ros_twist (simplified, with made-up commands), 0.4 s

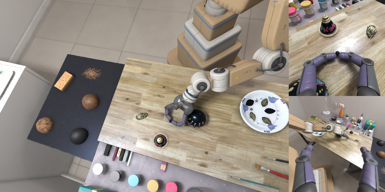R 297 68 361, 24 82 -52, 96 -27 2, 126, tips 0 -74 146, 0 74 147. L 552 420 8, 72 19 -67, 25 -97 -1, 5, tips 0 13 130, 0 -9 131. Camera 619 589 839, -2 -38 -92, -87 47 -17

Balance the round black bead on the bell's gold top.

right_twist: {linear: {x: 0.000, y: 0.000, z: 0.000}, angular: {x: 0.00, y: 0.00, z: 0.00}}
right_gripper: {position: 0.126}
right_thumb: {thumb_x: 0.000, thumb_y: 0.000, thumb_z: 0.000}
right_index: {index_x: 0.000, index_y: 0.000, index_z: 0.000}
left_twist: {linear: {x: 0.031, y: 0.019, z: 0.106}, angular: {x: 0.00, y: 0.00, z: 0.03}}
left_gripper: {position: 0.000}
left_thumb: {thumb_x: 0.000, thumb_y: 0.000, thumb_z: 0.000}
left_index: {index_x: 0.000, index_y: -0.004, index_z: 0.003}
